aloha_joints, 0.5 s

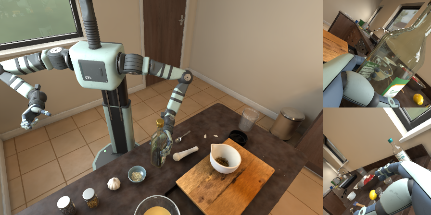R joints 80 67 59 140 -48 31 -38, 463 -105 267, 42 91 1, 91 -42 -1, 72, tips 13 -3 105, 20 82 105, 5 82 106, -8 34 56. L joints 131 106 -9 113 -54 -1 -30, 425 394 129, 78 -63 0, -63 -77 -1, 57, tips 14 -3 105, 17 -74 105, 3 -72 105, -11 -74 102. Torso joints 833. Camera 953 463 794, -78 -8 -62, -13 99 3
[2.289, 1.847, -0.153, 1.964, -0.942, -0.019, -0.522, 0.71, 0.014, -0.003, 0.105, 0.017, -0.074, 0.105, 0.003, -0.072, 0.105, -0.011, -0.074, 0.102, 1.403, 1.164, 1.025, 2.439, -0.846, 0.549, -0.670, 0.90, 0.013, -0.003, 0.105, 0.020, 0.082, 0.105, 0.005, 0.082, 0.106, -0.008, 0.034, 0.056, 0.833]

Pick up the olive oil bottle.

[1.969, 1.642, 0.161, 2.193, -0.992, 0.163, -0.568, 0.50, 0.013, -0.034, 0.102, 0.017, -0.051, 0.102, 0.003, -0.059, 0.102, -0.011, -0.066, 0.102, 1.403, 1.166, 1.024, 2.442, -0.847, 0.548, -0.672, 0.89, 0.013, -0.003, 0.105, 0.020, 0.082, 0.106, 0.005, 0.082, 0.106, -0.008, 0.034, 0.056, 0.833]
